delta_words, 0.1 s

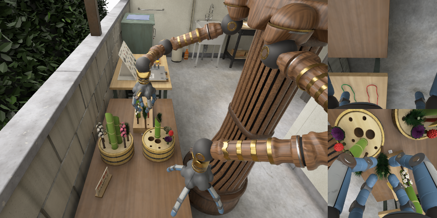R -85 674 871, 1 100 1, -50 0 86, 40, tips 0 -29 179, 31 0 179, 0 31 179, -30 0 178. L 165 777 410, 0 100 1, 65 0 76, 195, tips 0 136 159, 138 0 162, 0 -138 162, -138 0 162. Base. Camera 1004, 3 62 79, 100 -5 0

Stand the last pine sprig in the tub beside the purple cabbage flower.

R left 4 down 1 near 54 ccw 1 close 15t500506497i493500498m500491496r506500497 L right 0t500500500i500500500m500500500r500500500 B500500500
